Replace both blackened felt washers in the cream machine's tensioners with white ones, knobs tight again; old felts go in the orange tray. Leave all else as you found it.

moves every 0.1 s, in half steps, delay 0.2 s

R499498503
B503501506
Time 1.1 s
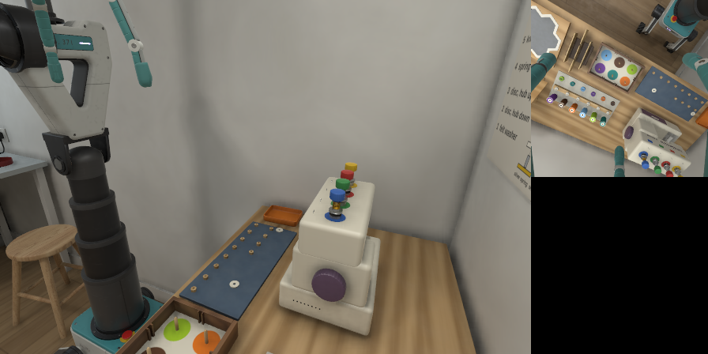C522 R439504336500600500542500591175t500404700i583548700m417548700e350424325

B511505521
B520510539
B527514551
B530515556
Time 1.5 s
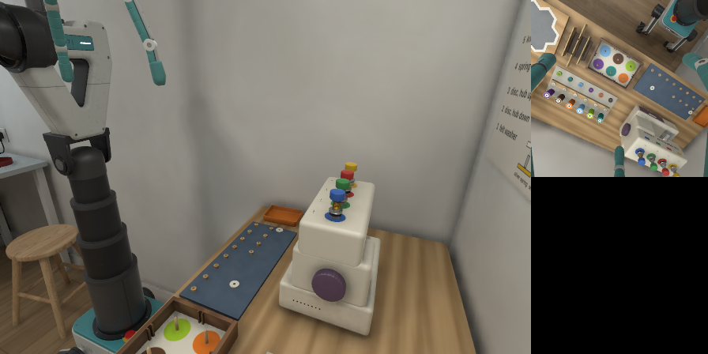C522 R445504338501600500538499593175t500404700i583548700m417548700e356424324

B528513551
B520509538
B510504519
hold
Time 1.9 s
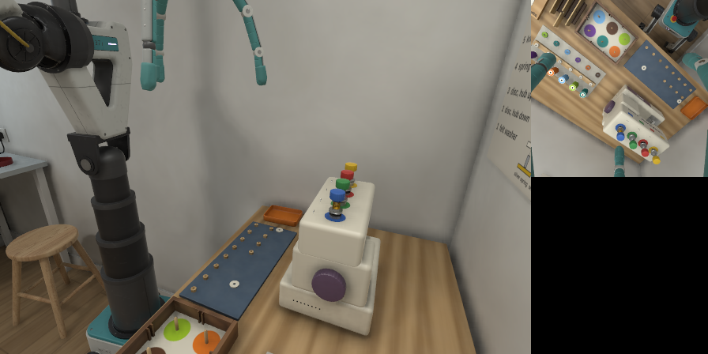C522 R476504354499600500523500597175t500404700i583548700m417548700e388423326

hold
hold
hold
R503498508
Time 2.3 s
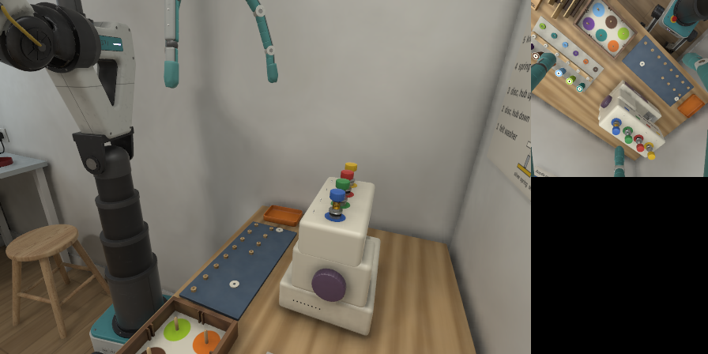C522 R478504355500600500521500598175t500404700i583548700m417548700e394424325

hold
hold
hold
hold
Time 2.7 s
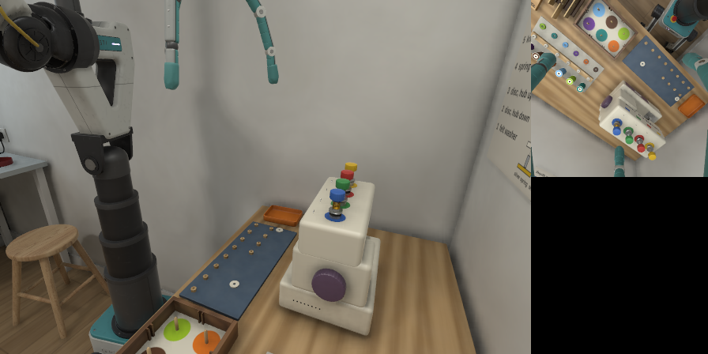C522 R478504355500600500521500598175t500404700i583548700m417548700e394424325

hold
R489484504509502497500t500502500i499499500m501499500
R479470506521504492500t500507500i494497500m506497500
R467454508533504490500t500512500i490494500m510494500
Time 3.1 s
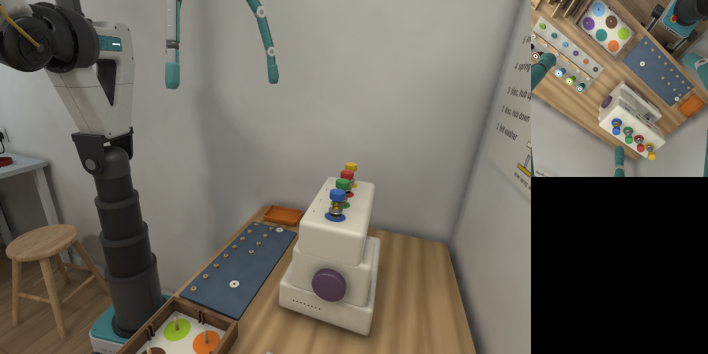C522 R478504355500600500521500598175t500404700i583548700m417548700e394424326

R459446509542502487500t500511500i490495500m510495500
R455434512551500483500t500511500i491495500m509495500
R450428516556496479500t500511500i491495500m509495500
R444422516560492478500t500511500i491494500m509494500
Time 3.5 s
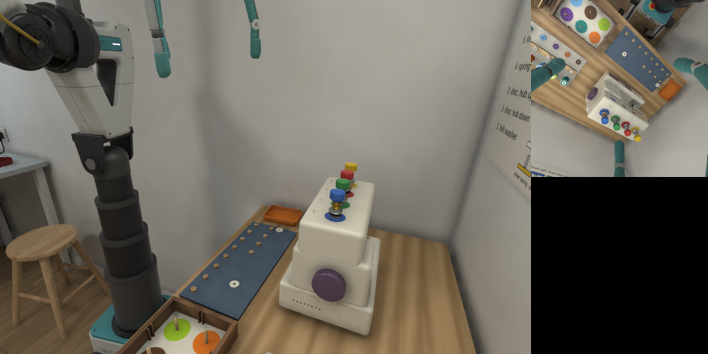C522 R473496358507598521523478595153t500417700i572542700m428542700e385431318

R442420517561488475500t500511500i491494500m509494500
R442424517559486474500t500511500i491494500m509494500
R444428516555484476500t500511500i490495500m510495500
R441430513552480474500t500511500i490495500m510495500
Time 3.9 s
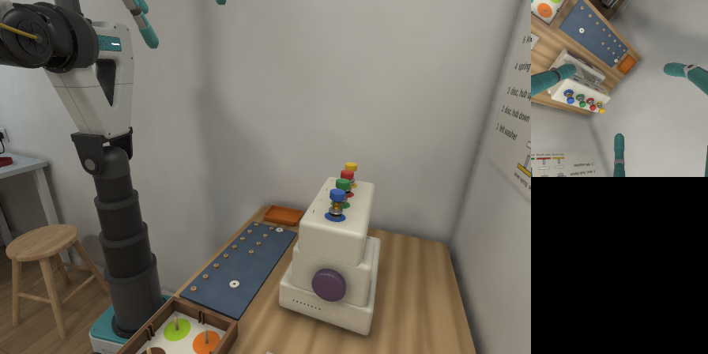C522 R464481362518582555513443581125t500432700i560534700m440534700e371452307

R438430510554476472500t500511500i490495500m510495500
R438432506553474470500t500511500i490494500m510494500
R437438504548472469500t500512500i490494500m510494500
R439446501545472471500t500512500i490494500m510494500
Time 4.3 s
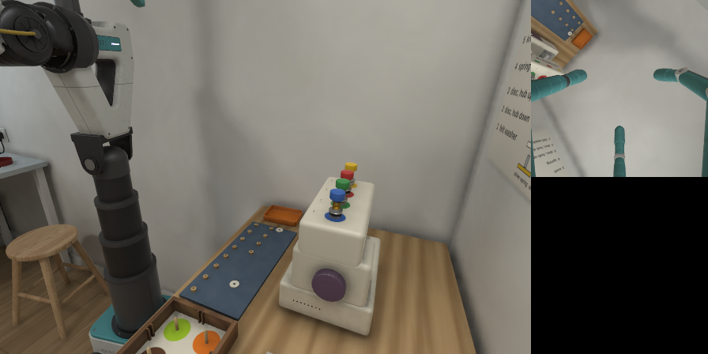C522 R456469365522559578495421561099t500445700i549529700m451529700e366475302

R438450499544470469500t500512500i490494500m510494500e501592504
R436454494543468467500t500512500i490494500m510494500e505586507
R435458490545466465500t500512500i489494500m511494500e503580509
R435462485542464463500t500511500i489494500m511494500e508572510
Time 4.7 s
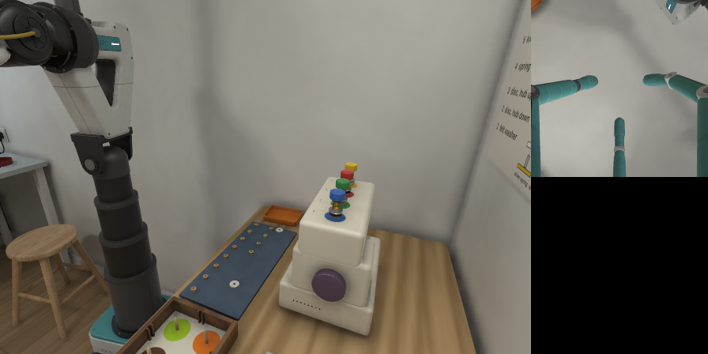C522 R444457366516530594471411534069t500461700i536521700m464521700e366494301

R439468484542462463500t500506500i491495500m509495500
R443474483539460462500t500503500
R447480483538460463500t500504499i496497499m504497499
R451486484536460464500t500501500i499499500m501499500
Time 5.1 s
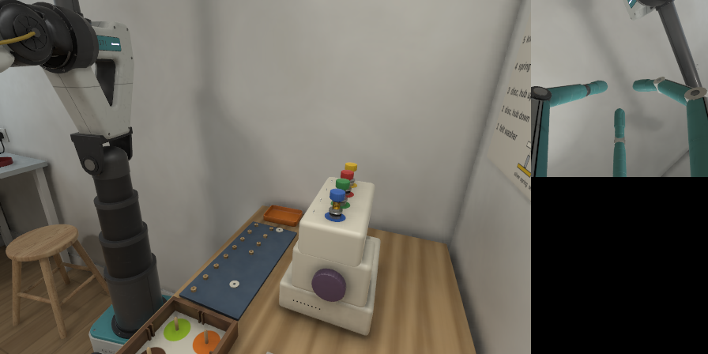C522 R432449363498503600447415502040t500475700i523514700m477514700e367506303

R458490484533460462500
R464494483531460463500
R471496485530460461500e542500498
R479500489529458462500e559508500
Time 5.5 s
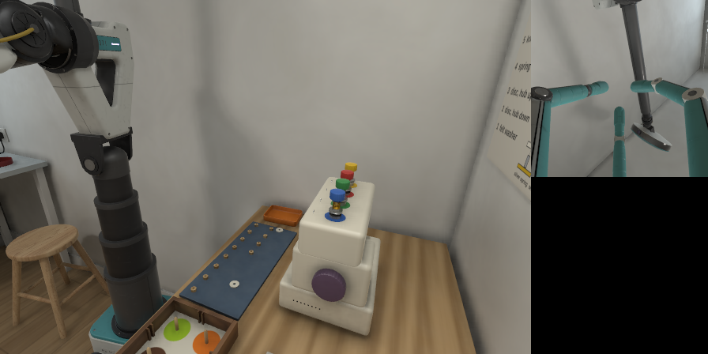C522 R421445359469483594432435466035t500476700i521512700m479512700e371511303

R485500493529458462500
R495500498526458461500
R504498505524456461500
R514494514522456460500
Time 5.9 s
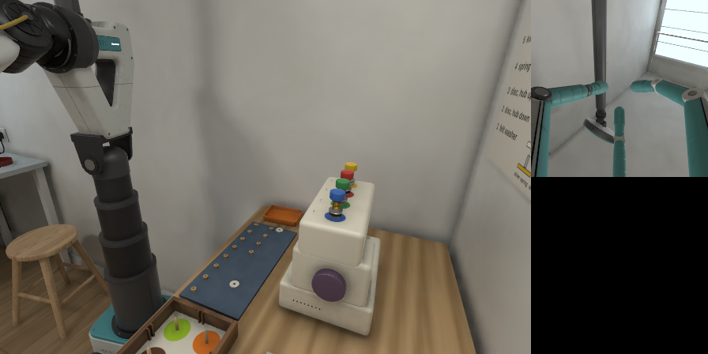C522 R415445355442478578432460438035t500476700i521512700m479512700e381512303

R521486528520454461500
R530474553515454460500
R540460579512454462500
R544442620502460465500
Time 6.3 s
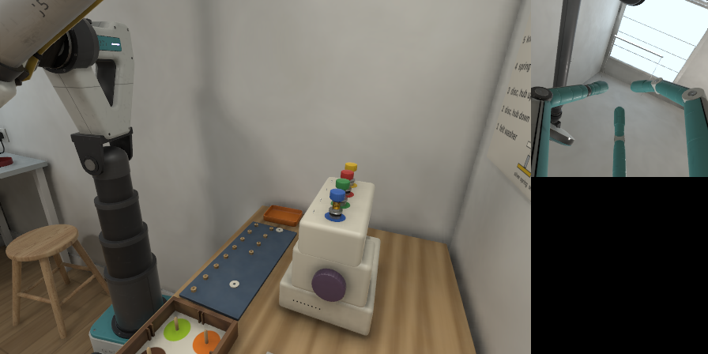C522 R416444355418486556446486417035t500476700i521512700m479512700e408519310

R544432654493472469500
R537434676485488476500
R532444680479502482500
R532464676474516488500
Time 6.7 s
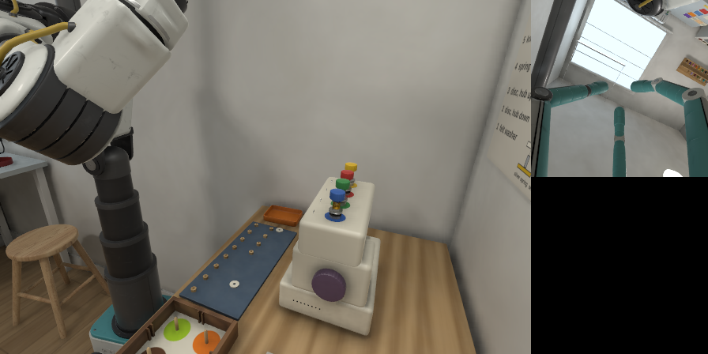C522 R423437371407502536463496407035t500476700i521512700m479512700e443510328

R537480672473526491500
R549504669469536490500
R563524666466544489500
R576544655464548490500
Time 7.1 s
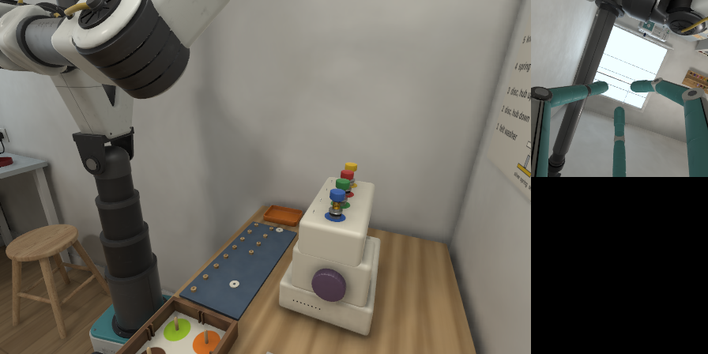C522 R431431407410518540457485411035t500476700i521512700m479512700e459494343

R589562638464552488500
R602578616464552488500
R614590595461554487500
R624604570461554487500
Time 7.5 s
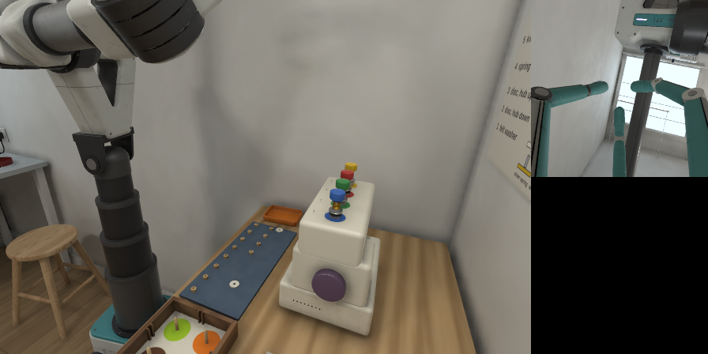C522 R445440435425535556434471431035t500476700i521512700m479512700e463484349

R628612547461554487500
R631618520461552487500
R630618499460548485500
R627618479460546485500
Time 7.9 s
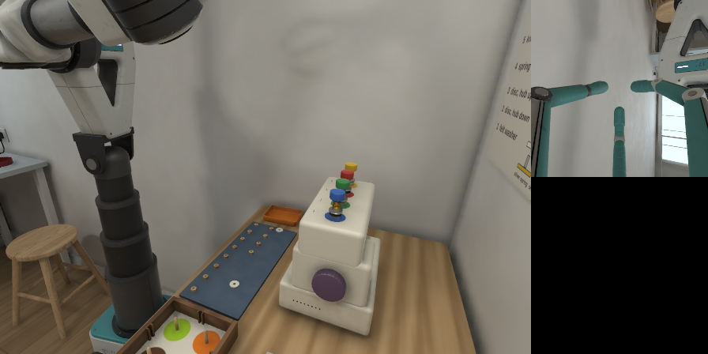C522 R469460448448555565415464462035t500476700i521512700m479512700e463479350

R620618462460544485500
R617618440459542487500
R612618423457540488500
R605614408458538490500
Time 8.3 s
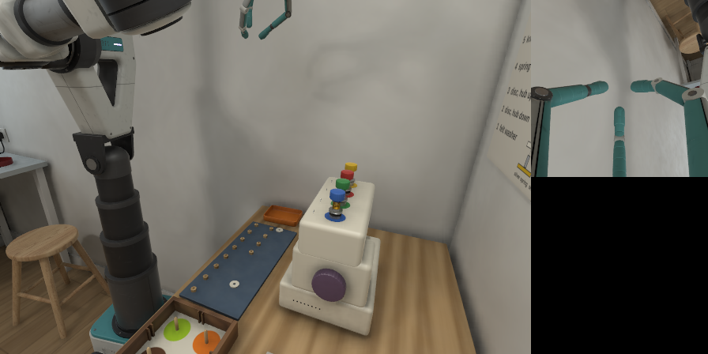C522 R493483443471573561406466496035t500476700i521512700m479512700e461477346

R595608399460536489500
R582598391461532491500
R571590385461530491500
R562584379461528493500
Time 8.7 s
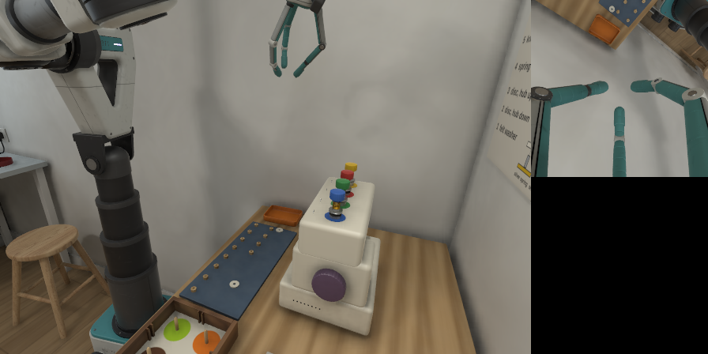C522 R513504425487588546407474525035t500476700i521512700m479512700e458476342

R556582369462528495500
R548582352460528495500
R541580340458528496500
R530568349461524497500
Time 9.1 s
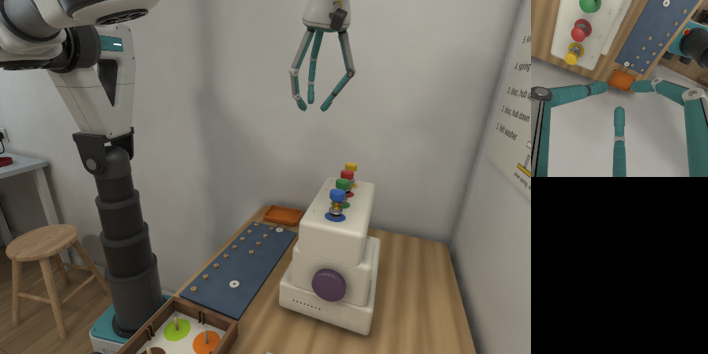C522 R525521401497597526412485546035t500476700i521512700m479512700e455476338

R518552374468520499500e482492481
R510532416478514499500
R503516450485508499500
R501506478
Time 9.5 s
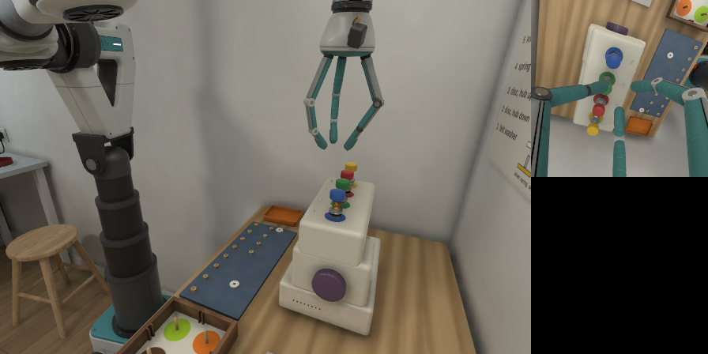C522 R531533374500600505420497560035t500476700i521512700m479512700e451475334

hold
hold
hold
hold
hold
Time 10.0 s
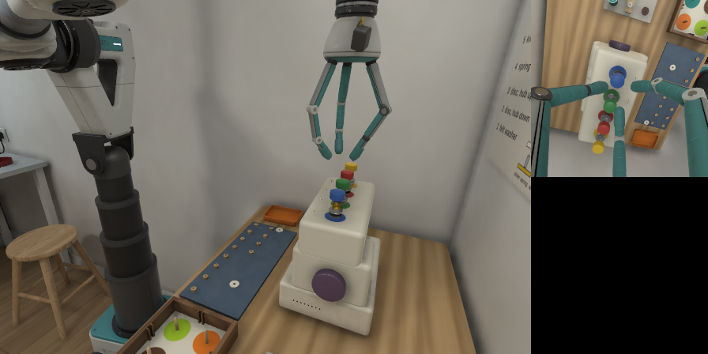C522 R531535368500600500421500562035t500476700i521512700m479512700e450474333

R498496505
R496494508
hold
hold
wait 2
